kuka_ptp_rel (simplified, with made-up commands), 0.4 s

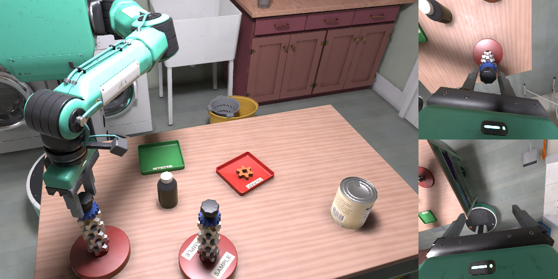R joints 138 29 -124 70 -50 99 -149, 636 -258 409, 0 0 -100, 0 -100 0, 110. L joints 103 18 -100 49 103 -93 -79, 776 175 195, 1 0 -100, 94 -34 1, 48. Torso joints 466. Base. Camera 1256 330 737, -75 14 -65, 17 98 2

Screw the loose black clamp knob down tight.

L: PTP_REL {A1 1.00, A2 -0.31, A3 -2.64, A4 -0.26, A5 2.41, A6 0.89, A7 45.65}
